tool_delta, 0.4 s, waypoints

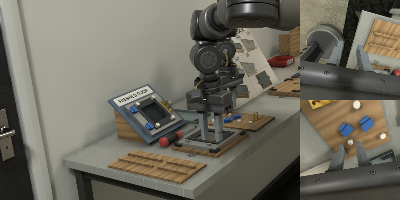R 233 516 1673, 0 100 0, -80 0 -60, 26. L 113 441 1178, 0 100 0, -79 0 62, 31. Base. Camera 560, -3 27 96, 99 11 0

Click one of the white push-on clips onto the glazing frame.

R499501526500500500500 L500500500
